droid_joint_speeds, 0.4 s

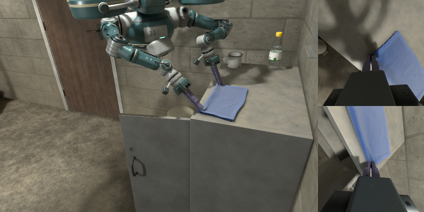R joints 82 12 -115 80 39 -31 -3, 469 56 925, 55 45 -70, 73 14 67, 4. L joints 51 66 -72 135 46 -97 163, 285 280 928, 25 28 -93, 95 9 29, 4. Torso joints 609. Camera 1237 -397 1435, -82 29 -49, 36 93 -7

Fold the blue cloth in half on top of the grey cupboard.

[0.00, 0.01, -0.01, 0.02, -0.02, 0.00, -0.01, 0.73, -0.01, 0.00, 0.00, 0.00, 0.00, 0.01, 0.00, 0.72, 0.000]
